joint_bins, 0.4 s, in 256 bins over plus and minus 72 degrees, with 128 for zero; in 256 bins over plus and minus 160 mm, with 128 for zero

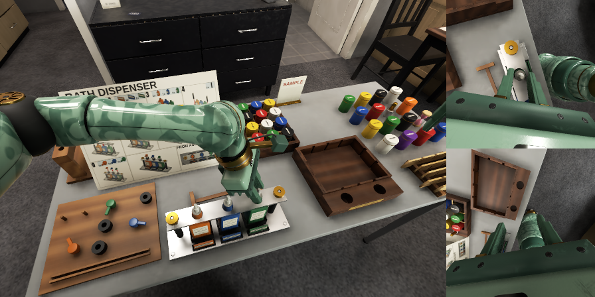R joints 132 78 -114 109 -121 118 -145, 415 -424 310, 1 1 -100, -71 -71 -1, 59. L joints 86 15 -95 104 104 -72 2, 378 -79 158, -11 -42 -90, -96 26 0, 26. Torso joints 312. Base. Head 0 51. Camera 152 0 593, 63 0 -78, 0 -100 0

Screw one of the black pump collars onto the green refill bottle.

128 128 128 128 128 128 128 137 143 135 127 143 128 125 164 60 128 128 128 128 128 128
